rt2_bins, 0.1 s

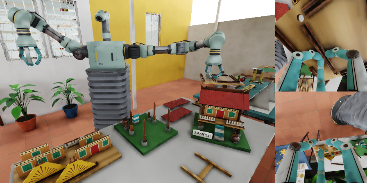R 375 -363 440, 0 0 -100, 0 100 0, 29, tips 0 -23 147, 20 11 147, -20 11 147. L 268 727 311, 0 1 -100, 29 96 1, 7, tips 0 20 132, 5 -4 133, -6 -4 132. Base. Camera 1147 292 530, -94 -5 -33, -4 100 -2

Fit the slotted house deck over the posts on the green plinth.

0 128 128 128 128 128 128 202 128 128 128 128 128 128 128 128 128 128 128 128 128 128 128 243 128 128 128 128 128 128 128 128 128 132 130 137
